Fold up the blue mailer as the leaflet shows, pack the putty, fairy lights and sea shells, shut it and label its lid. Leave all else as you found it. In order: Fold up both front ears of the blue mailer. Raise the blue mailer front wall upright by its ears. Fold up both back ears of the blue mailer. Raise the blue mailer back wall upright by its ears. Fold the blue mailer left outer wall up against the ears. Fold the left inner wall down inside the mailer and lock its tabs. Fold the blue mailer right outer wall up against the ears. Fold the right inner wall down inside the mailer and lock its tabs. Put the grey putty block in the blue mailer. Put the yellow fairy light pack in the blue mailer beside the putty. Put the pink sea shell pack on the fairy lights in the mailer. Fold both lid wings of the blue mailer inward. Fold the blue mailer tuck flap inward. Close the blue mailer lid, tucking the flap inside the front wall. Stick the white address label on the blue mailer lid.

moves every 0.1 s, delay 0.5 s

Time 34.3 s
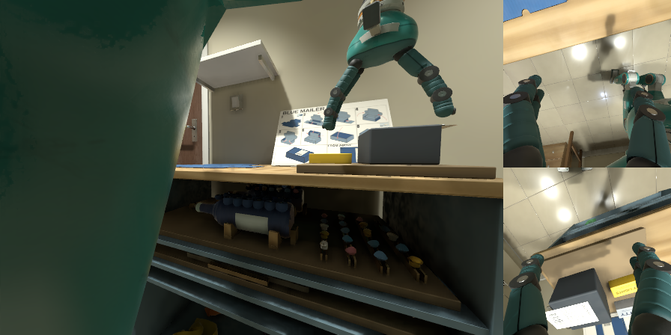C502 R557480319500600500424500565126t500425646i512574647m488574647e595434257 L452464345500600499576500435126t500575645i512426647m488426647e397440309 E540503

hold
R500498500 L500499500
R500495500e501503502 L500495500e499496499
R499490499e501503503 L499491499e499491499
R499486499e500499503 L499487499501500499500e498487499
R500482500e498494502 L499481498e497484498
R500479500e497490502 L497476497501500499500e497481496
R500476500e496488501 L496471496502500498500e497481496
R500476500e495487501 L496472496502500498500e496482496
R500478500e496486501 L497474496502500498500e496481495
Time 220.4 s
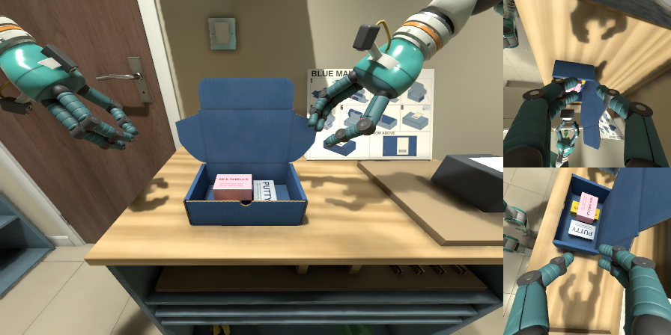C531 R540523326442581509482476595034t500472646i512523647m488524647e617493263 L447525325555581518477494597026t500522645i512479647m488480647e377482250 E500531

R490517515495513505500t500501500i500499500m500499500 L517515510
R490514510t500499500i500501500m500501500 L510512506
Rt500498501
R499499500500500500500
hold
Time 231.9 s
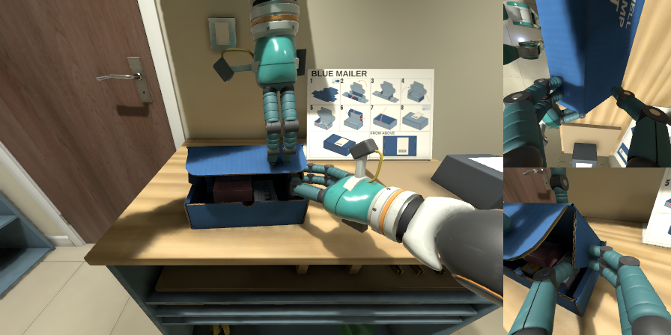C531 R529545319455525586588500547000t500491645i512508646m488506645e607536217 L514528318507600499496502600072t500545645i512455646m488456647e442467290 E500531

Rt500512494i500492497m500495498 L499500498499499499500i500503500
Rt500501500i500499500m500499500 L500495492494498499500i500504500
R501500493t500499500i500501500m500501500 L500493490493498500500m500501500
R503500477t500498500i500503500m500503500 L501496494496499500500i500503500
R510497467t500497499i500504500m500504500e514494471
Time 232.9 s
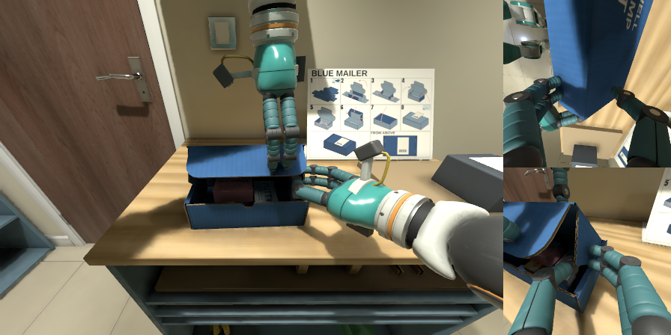C531 R529545315454525585588500547003t500489646i512510646m488508645e609536213 L514529316507600495494505600072t500545645i512455647m488456646e441467289 E500531

R512497516508474485500i500501500
R507499518509473485500
R505500520509474485500m500501500 Li500501500
R505500520508474484500e503447551
R505499520508474484500e495456547
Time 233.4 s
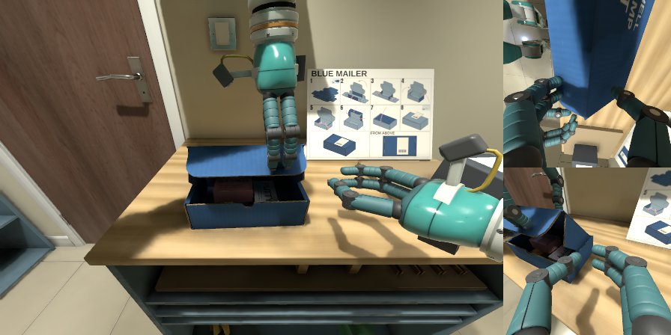C531 R545539308450526582585495553015t500483645i512515646m488515646e626521206 L514529315507600495494506600072t500545645i512457647m488456646e441467290 E500531

R504501520508473484500
R503500521509472483500
R502500521509471482500
R501500521509471482500
R499500521509471483500
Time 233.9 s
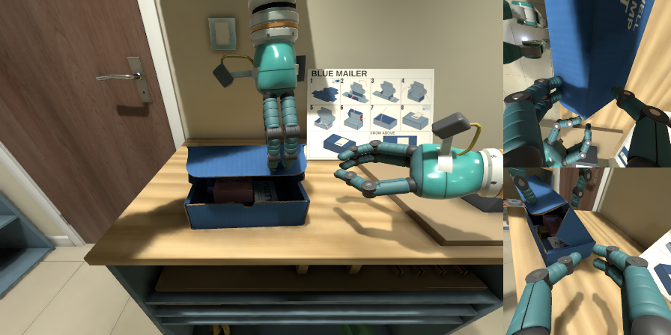C531 R549538317424533556545465582016t500483645i512516646m488516646e638489233 L514529315507600495494506600072t500545645i512456647m488456646e441467289 E500531

R497500521509471483500e468497537
R494502521511472484500
R490504522513473486500
R483507525517474488500
R475510528520475491500
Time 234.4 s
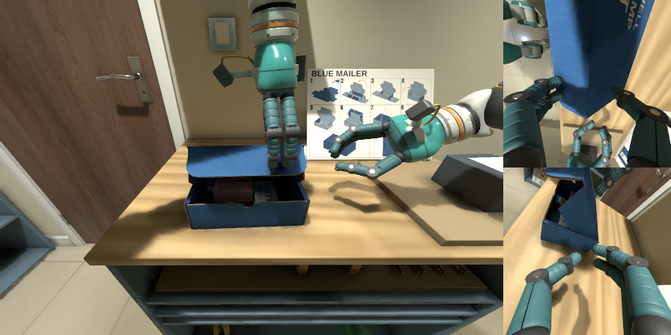C531 R551539327417553520485446583017t500483645i512516646m488516646e629476256 L514529315507600495494506600072t500545645i512456647m488456646e441467289 E500531

R470512528522475493500
R467512526522476494500
R464516519517481495500
R461520510512487496500
R458525500506494498500
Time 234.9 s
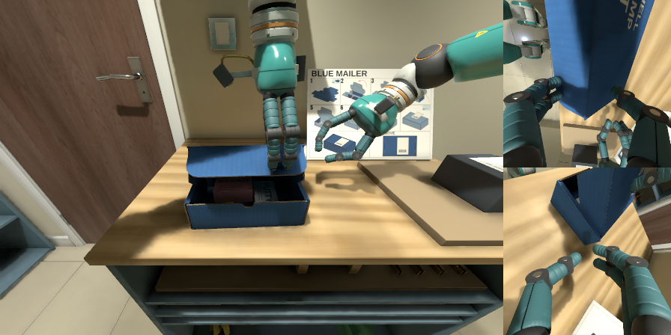C531 R547542339432573495433442547017t500483645i512516646m488516646e609476275 L514529315507600495494506600072t500545645i512456647m488456646e441467289 E500531

R460524494
R475516494
R492505498
hold
hold
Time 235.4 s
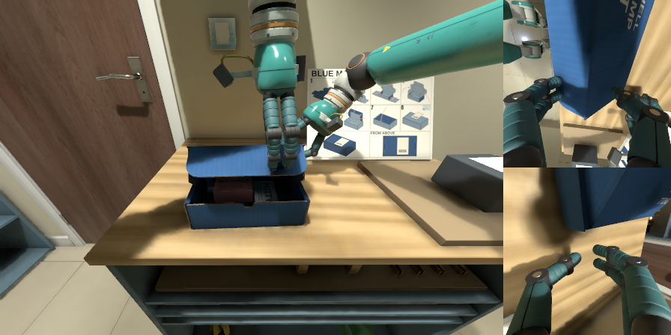C531 R528550350442582495419442497017t500483645i512516646m488516646e585481285 L514529315507600495494506600072t500545645i512456647m488456646e441467289 E500531

hold
hold
R502501496
R503501493
R504500492501501500500
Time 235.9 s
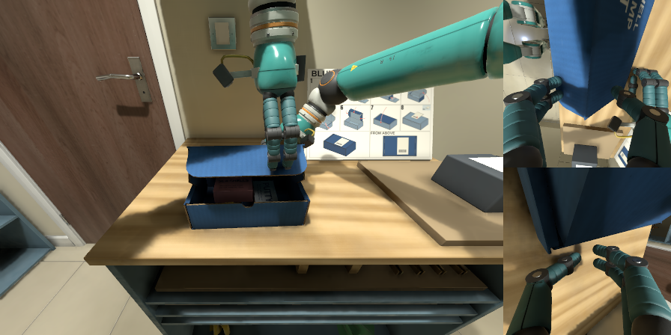C531 R517557349443582496418442495017t500483645i512516646m488516646e578485286 L514529315507600495494506600072t500545645i512456647m488456646e441467289 E500531

R503499492 L500502501
R503500495 L499507502502501500500
L499513504505501500500
L499516504506501501500
R499500500 L499517504506501501500i500502501
L499517505
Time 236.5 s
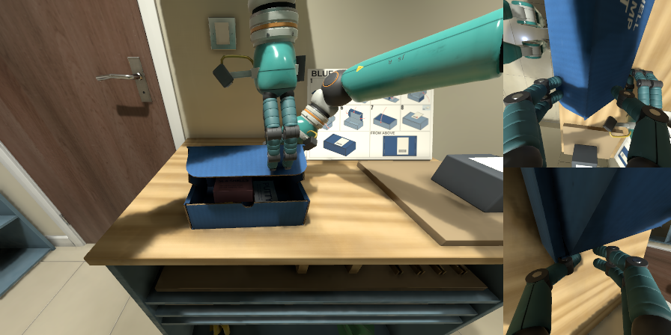C531 R518557346443582497418442495017t500483645i512516646m488516646e583484285 L514529315507600495494506600072t500545645i512456646m488456646e441467289 E500531

L498516506
L498511505i500504500
Li500505500
Ri500500501 Lm500503501
Li500505500
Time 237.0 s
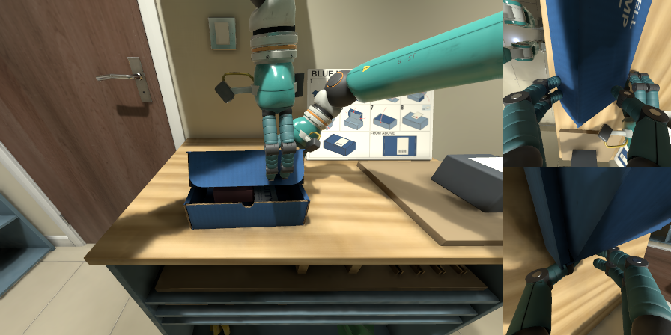C531 R519557345442582497418442496017t500483645i512516646m488516646e585484284 L514535317506600501495499600073t500545645i512455647m488455646e441469289 E500531

L499502502i500506500m500504501
L499505501503500500500m500504500
L499508501505500500500i500506500m500504500
L499509500506499500500
Ri500501500 L499510499507499501500
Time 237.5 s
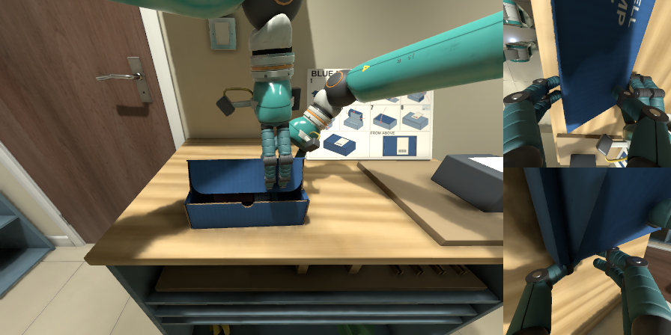C531 R519557345442582497418442496017t500483645i512516647m488516646e585484284 L514539318506600502495498600074t500545645i512454647m488454647e441472289 E500531

L499511499507500501500i500505500
L499511500505500500500m500504500
L499508501
hold
hold
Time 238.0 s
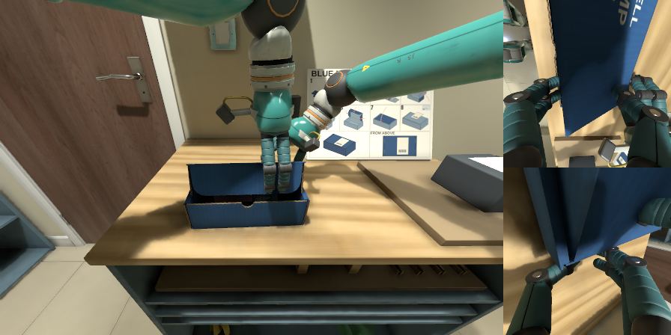C531 R519557345442582497418442496017t500483645i512516647m488516646e585484284 L514542318506599509495492600072t500545645i512456647m488456647e440472289 E500531

L499505501497500500500
Ri500501499 L499505501496500500500
L499506501495500500500t500500501i500505500m500504499
L499506500494500500500e503501500
L499507500494500500500
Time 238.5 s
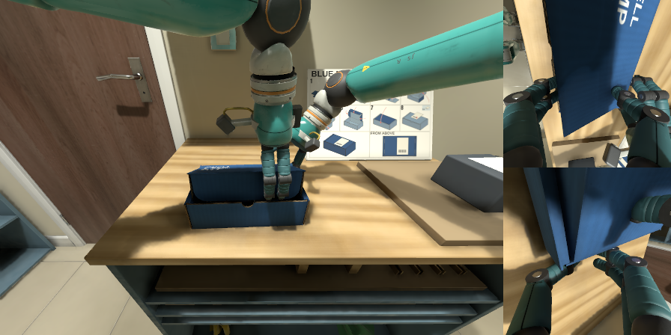C531 R519557345442582497418442496017t500483645i512517647m488516646e585484285 L514544317506599515495485599072t500545645i512456647m488456647e439473289 E500531

L499506501494500500500
Ri500501501
hold
hold
L499507498t500508502i500496500m500494501
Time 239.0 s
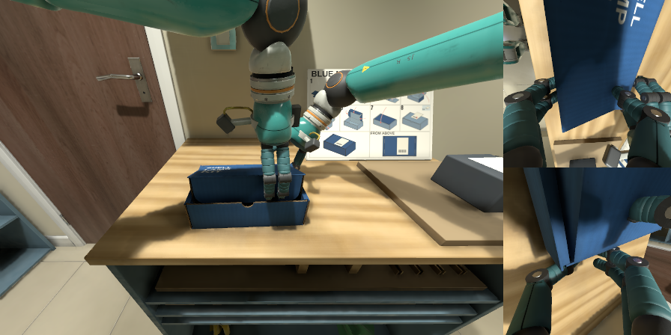C531 R519557345442582497418442496017t500483645i512517646m488516646e585484285 L514544317507599510495490599073t500546645i512456647m488456646e440473289 E500531

L499506496496500500500t500515501i500489500m500487500
L499506496t500516501i500487500m500486500
L499505496496499500500t500514500m500491500
L500504495496499500500t500508499m500497500
L500504495496500500500i500499500
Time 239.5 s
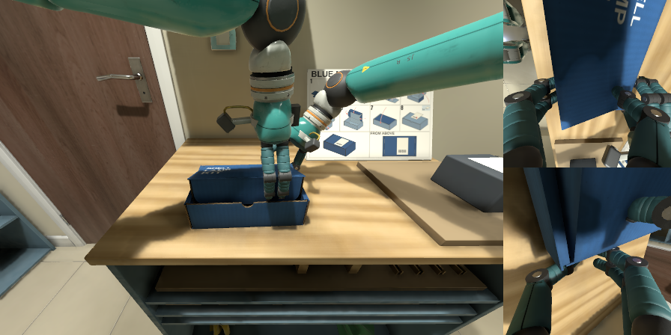C531 R519557345442582497418442496017t500483645i512517646m488516646e585484285 L514544317507599508495492600073t500546645i512456647m488456646e440473289 E500531

Ri500500501 L499504496496500500500t500500499
L499504496495500500500t500497500
L499505496494500500500t500494501
L500506496494500500500t500491501
L500507496t500489502
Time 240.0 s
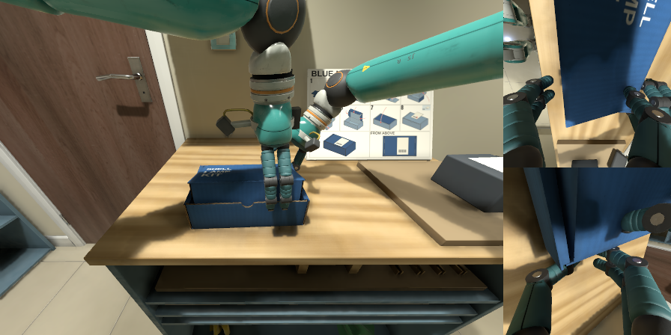C531 R519557345442582497418442496017t500483645i512517647m488516646e585484284 L514545315507600505495495600106t500565646i512443647m488442647e440474289 E500531

Ri500500499 Lt500487502
Lt500485503
Lt500484503
Lt500484503
Lt500486502
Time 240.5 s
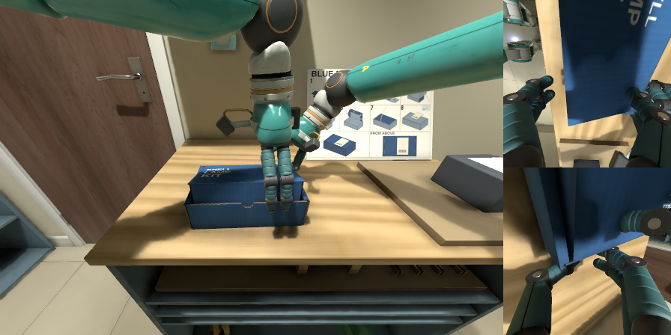C531 R519557345442582497418442495017t500483645i512517647m488516646e585484284 L514545314507600500495500600108t500568643i512443647m488443647e440475289 E500531

L498501497496501500500
L497492495496503501500t500486502
L497485490497503501500t500489501
L499483481498502500500t500499500
L500490472t500508499
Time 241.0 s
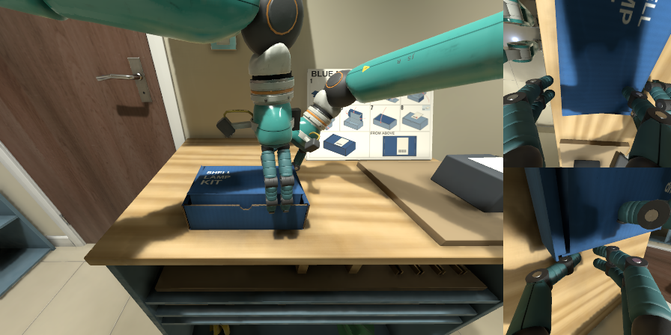C531 R519557345442582497418442495017t500483645i512516646m488516646e585484284 L514546313507600500495500600102t500561645i512443647m488443647e440475289 E500531

L501498467t500510499
L500504472
L500508484e498501500
L500509495
L501509499
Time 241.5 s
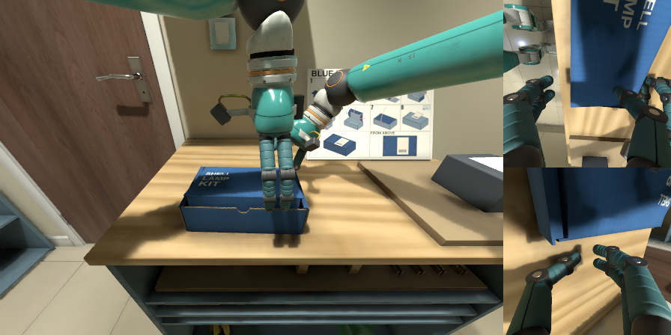C531 R519557345442582498418442495017t500483645i512516646m488516646e585484284 L513540307507600497499503600089t500549647i512443647m488443647e438472289 E500531

L500510498
L500511498
L500512499
L500510499
L500508500
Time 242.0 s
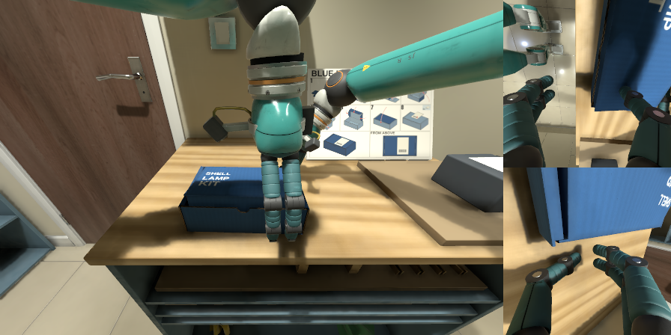C531 R519557345442582497418442495017t500483645i512516646m488516646e585484284 L513542297506600497499503600098t500558646i512443647m488443647e436473289 E500531

hold
hold
Lt500499500
hold
hold
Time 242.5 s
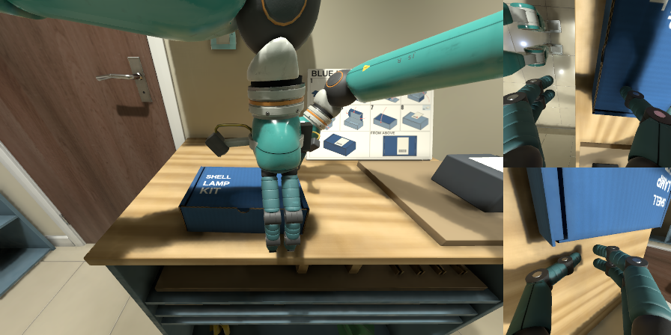C531 R519557345442582497418442495017t500483645i512516646m488516646e585484284 L513547297506600497499503600099t500559645i512443647m488443647e437475288 E500531

hold
R510480506t500497500i500503500m500503500 L496486501499501499500t500492501i500505500m500506500
R520461509500500501500 L490471504500501499500t500487501i500511500m500512500
R525454499500501508500i500502500 L478471511503503499500t500489500
R525463482499502515500 L467484515504505498500t500493500i500511500m500512500
R527468471499503521500 L462491518505506498500t500496500i500511500m500512500
R527471466499503525500 L461492519506506498500t500497500i500511500m500512500
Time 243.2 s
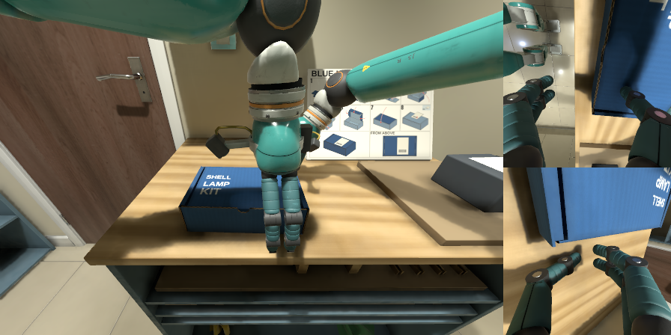C531 R519556345442582497418442495017t500483645i512516646m488516646e585484284 L513546297507600497499503600099t500558645i512443647m488443647e437476288 E500531

R528476468498502529500 L461492519506505498500t500495500i500512500m500512500
R528480474498500532500 L461492519505505498500t500493500i500512500m500512500
R527487483499499533500 L461492519505506498500t500490500i500512500m500512500e466490483
R529493490500498532500 L461492519506506498500t500488500i500513500m500512500
R536497491500496528500 L461492519506505498500t500488500i500513500m500513500
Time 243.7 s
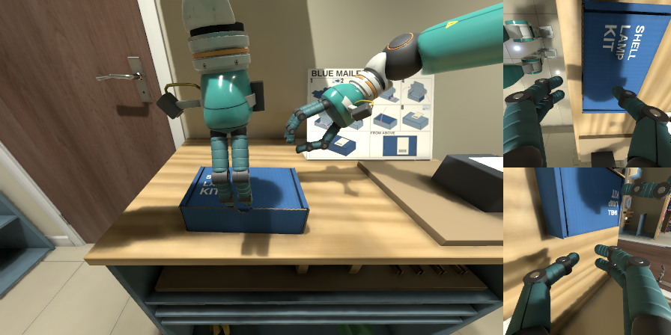C531 R532534338425566500434425498022t500480645i512519646m488519646e606477276 L498535304510599504507495600069t500546646i512458647m488460647e422469286 E500531

R540500490499495522500 L464493518505505498500t500488500i500512500m500507500
R527500493499496512500 L478495511t500487500i500506500m500506500
R509501497500498504500 Lt500487500i500504500m500504500
Lt500494498i500507498m500507498
L500501500t500497500i500502500m500502500
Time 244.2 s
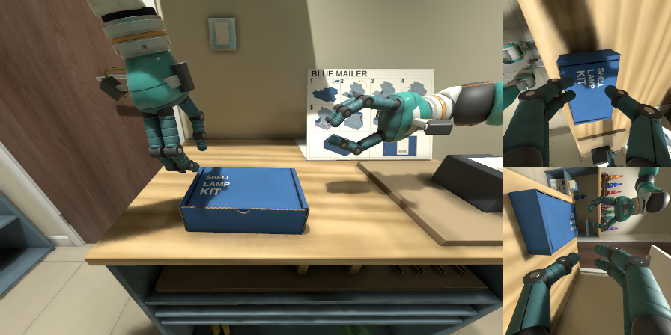C531 R547525327401515498485401499022t500480645i512519646m488519646e621493259 L477531315515598514517484597040t500533646i512476647m488477647e402464277 E500531

Lt500498500
Li500498500
B500499500
B500497500
L501500500 B500494500
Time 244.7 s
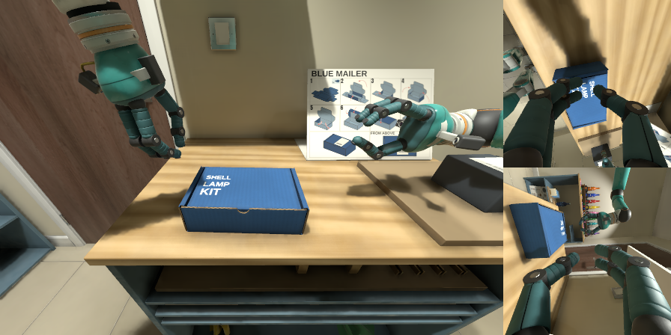C531 R557524324400500493500400499022t500480645i512519646m488519646e618499258 L469529319518597516520480596014t500517645i512487647m488486646e395463272 E500531

B501491500
B501487499
B501484499
B501482499
B501479499
B501476499
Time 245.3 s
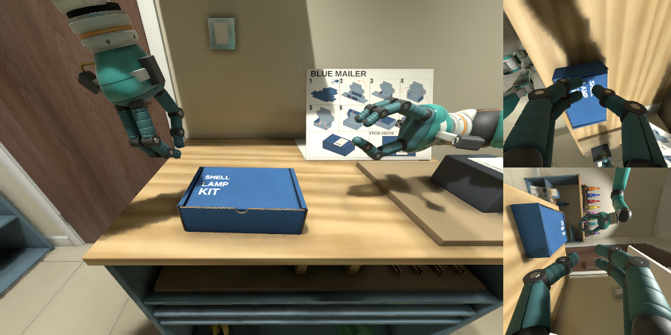C531 R557524324400500493500400500022t500480645i512519646m488519646e618499259 L469529319518597516520480596013t500516646i512486646m488486647e395463272 E500531

B501474499
B501472499
B501469499
B501467498
B502466498
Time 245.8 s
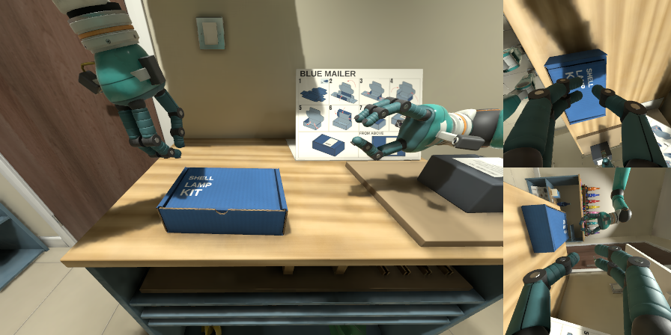C531 R557524325400500493500400499022t500480645i512519646m488519646e618499259 L469529319518597516520480596013t500516646i512486646m488486647e395463272 E500531

B502465499
B502463499
B502462498
B502462498
B501461498
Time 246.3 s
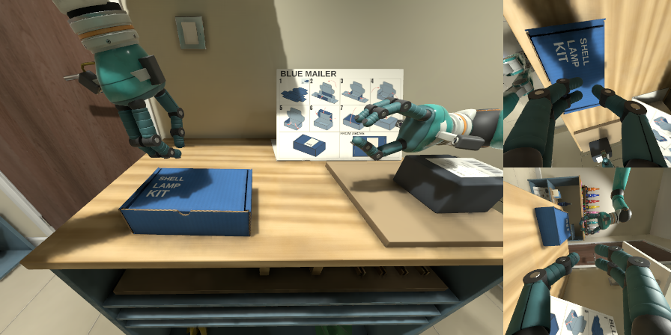C531 R557524324400500493500400500022t500480645i512519646m488519646e618499259 L469529319518597516520480596013t500516646i512486646m488486647e395463272 E500531

B501461498
B502461498
B502461499
B502462499
B502463498
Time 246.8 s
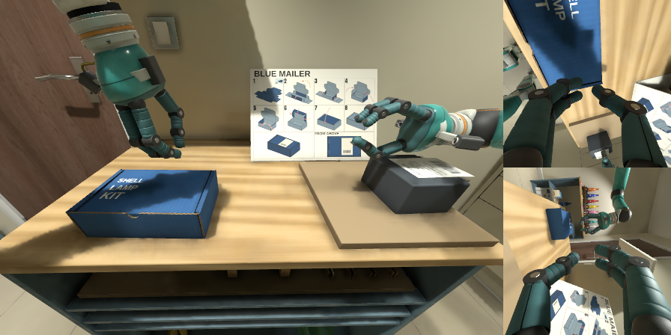C531 R557524325400500493500400500022t500480645i512519646m488519646e618499259 L469529319517597516520480596013t500516646i512486646m488486647e395463272 E500531

B502464498
B501465499
B501467499
B501469498
B502471498
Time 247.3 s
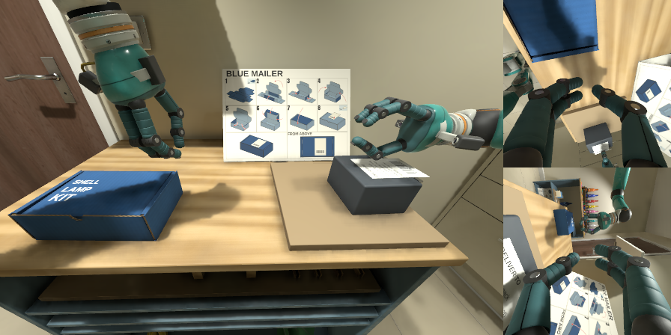C531 R557524324400500493500400500022t500480645i512519646m488519646e618499258 L469529319517597516520480596013t500516646i512486646m488486647e395463272 E500531

B502473499
B501475499
B501478499
B501481499
B501484500
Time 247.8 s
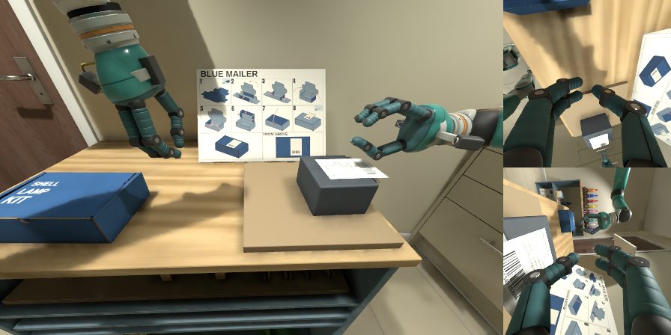C531 R557524325400500493500400500022t500480645i512519646m488519646e618499259 L469529319517597516520480596013t500516646i512486646m488486647e395463272 E500531

B500486500
B500489499
B500493499
B500496500
hold
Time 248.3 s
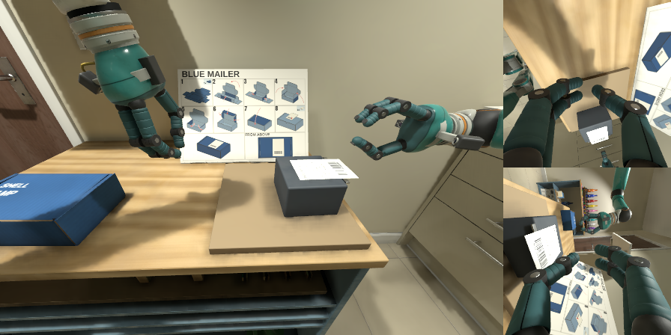C531 R557524325400500493500400499022t500480645i512519646m488519646e618499259 L469529319517597516520480596013t500516646i512486646m488486647e395463272 E500531

hold
hold
hold
R501517501
R501535501
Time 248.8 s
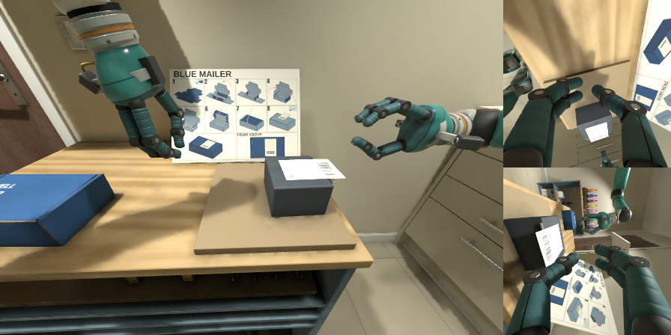C531 R557524325400500493500400500022t500480645i512519646m488519646e618499259 L469529319517597516520480596013t500516646i512486646m488486647e395463272 E500531

R498542501
R495538501500501500500
R490526500
R486513499
R484505499
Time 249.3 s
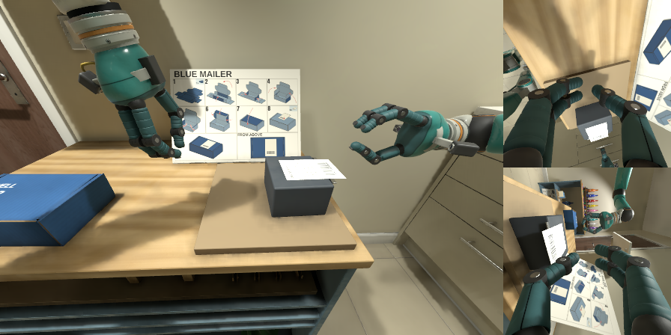C531 R557529325400500493500400500022t500480645i512519646m488519646e617500259 L469529319517597516520480596013t500516646i512486646m488486647e395463272 E500531

R484503499
R489501500
hold
hold
hold
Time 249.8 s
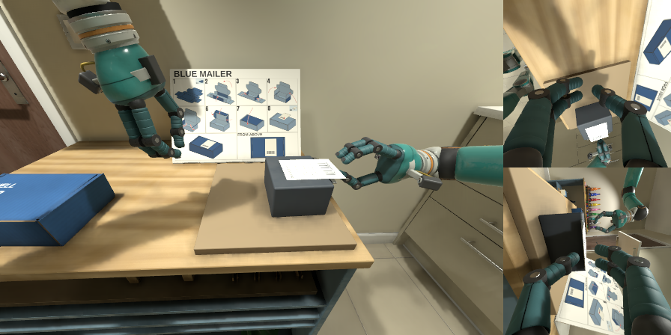C531 R552543325400500494500400500022t500480645i512519646m488519646e606508263 L469529319517597516520480596013t500516646i512486646m488486647e395463272 E500531

Rt500504500i500496500m500496500
Ri500495500
Rt500504500m500496500
Rt500504500i500495500m500496500
Rt500504500i500495500m500496500
Rt500504500i500495500m500496500
Rt500504500i500495500m500495500
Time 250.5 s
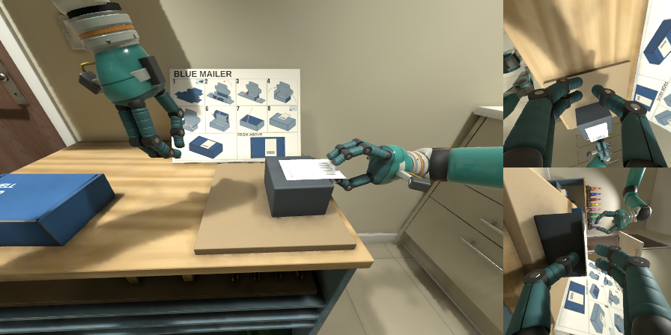C531 R548544325400500494500400500021t500480645i512518646m488519646e606509262 L469529319517597516520480596013t500516646i512486646m488486647e395463272 E500531

Rt500504500i500495500m500495500
Rt500504500i500495500m500495500
Rt500504500i500496500m500495500
R501500500t500504500i500497500m500495500
R505499500t500501499i500498499m500499499
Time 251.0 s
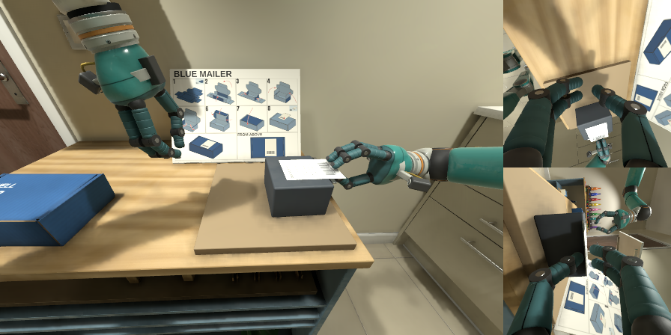C531 R548544325400500494500400500008t500487645i512511647m488513646e606509262 L469529319517597516520480596013t500516646i512486646m488486647e395463272 E500531

R510495500t500505497i500495497m500497498
R514483501t500509495i500494496m500496497
R517471501i500494497m500496498
R510464501m500495498
R502464500499501500500
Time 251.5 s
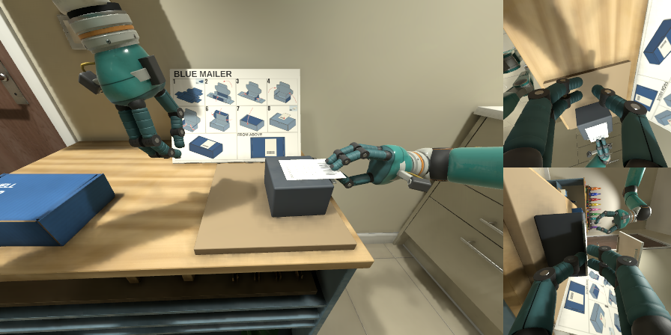C531 R549544325400500494500400500000t500491646i512507647m488507647e606509262 L469529319517597516520480596013t500516646i512486646m488486647e395463272 E500531

R492473499499508499500t500508497
R485483497500516498500
R478489496499522497500m500495498
R468491496499525497500
R461494495499527497500
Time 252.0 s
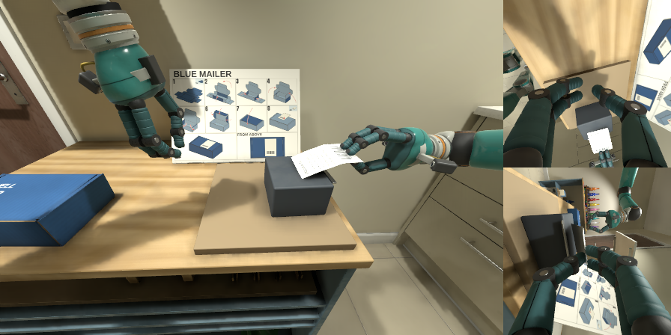C531 R554533325400500494500400500000t500491645i512504645m488506646e613504260 L469529319517597516520480596013t500516646i512486646m488486647e395463272 E500531

R459496494499528498500
R459498494500528499500
R459499495500528499500
R460500495500528499500
R460501495500528500500
